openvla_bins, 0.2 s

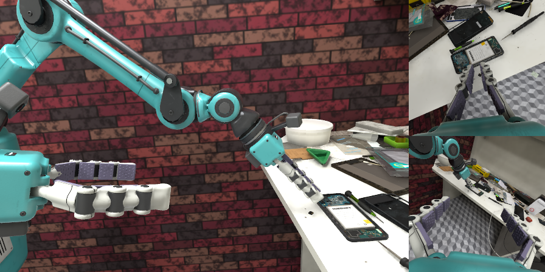R -67 56 306, 86 9 51, 50 7 -86, 116. L 227 115 535, 71 70 5, -22 29 -93, 16. Camera 332, -7 -96 -28

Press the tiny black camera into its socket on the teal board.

128 128 128 128 128 128 255 128 129 129 130 167 139 36
